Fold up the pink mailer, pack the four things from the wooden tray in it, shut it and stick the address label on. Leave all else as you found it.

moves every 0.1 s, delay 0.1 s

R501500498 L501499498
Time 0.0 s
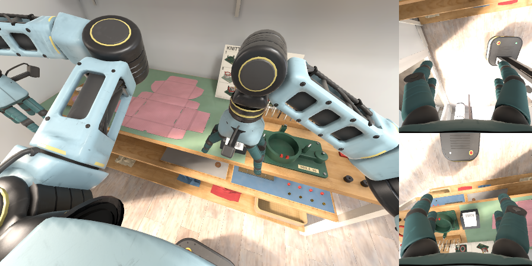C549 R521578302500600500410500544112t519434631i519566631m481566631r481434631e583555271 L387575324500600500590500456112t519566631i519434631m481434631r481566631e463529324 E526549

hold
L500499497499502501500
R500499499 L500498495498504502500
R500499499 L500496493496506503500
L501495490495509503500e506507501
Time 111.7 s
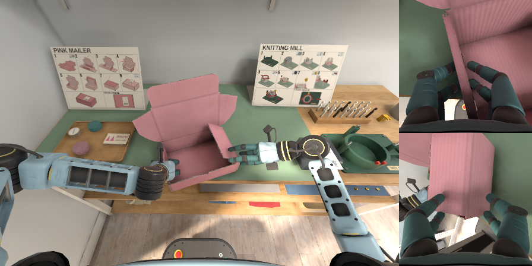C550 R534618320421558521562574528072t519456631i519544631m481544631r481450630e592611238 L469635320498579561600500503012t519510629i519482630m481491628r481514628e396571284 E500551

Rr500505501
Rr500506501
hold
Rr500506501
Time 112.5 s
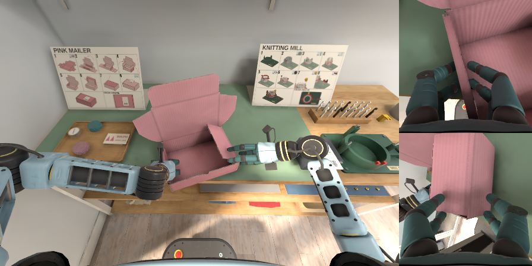C550 R534618320421558521562574528072t519456631i519544631m481544631r481455631e592611238 L469635320497579561600501504012t519510629i519482630m481491628r481513628e397571284 E500551

hold
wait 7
Rr500503501
hold
hold
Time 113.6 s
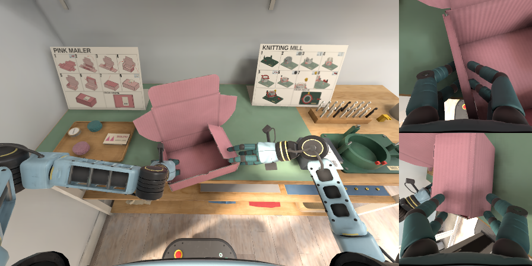C550 R534618320421558521562574528072t519456631i519544631m481544631r481456631e592611238 L469635320497579561600501504012t519510629i519482630m481491628r481513628e397571284 E500551

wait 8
Rr500503500
hold
hold
hold
hold
hold
hold
hold
Rr500502501
hold
hold
hold
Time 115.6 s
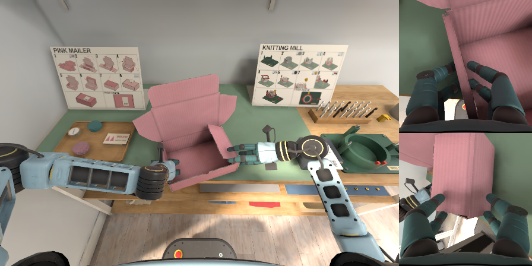C550 R534618320421558521562574528072t519456631i519544631m481544631r481456631e592611238 L469635320497579561600501504012t519510629i519482630m481491628r481513628e397571284 E500551

Rr500503500
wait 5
L500504498501498499500
R501499501499501499500m500499500r500502500e498502502 L500504498501493499500
R512491503497501495500t500506500i500491500m500491500r500509500e505497510 L499504498501488499500
R525484506494501492500t500513499i500480498m500479498r500519498 L499504498501486500500i500511497
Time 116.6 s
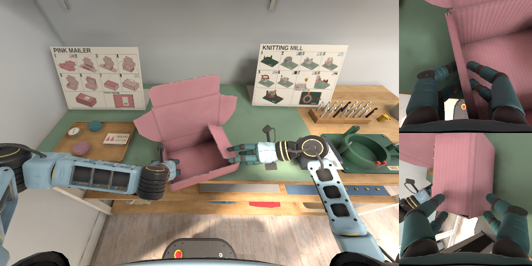C551 R534618320422559521562573527072t519456631i519544631m481543631r481458631e592611239 L469635319494579560599500510010t519510629i519484629m481491628r481513628e399573285 E500551

R538485510492499493500t500523496i500466493m500466493r500532493 L500503499501485500500e516508509
R546492514491497497500t500526494i500463489m500464489r500535489 L500503499500485500500e517504511
R550503516490494501500t500496501i500508501m500509501r500491501 L500503500501489501500t499498499i500505498
R550511517489492502500t500490503i500517504m500518504r500483504 Li500503499
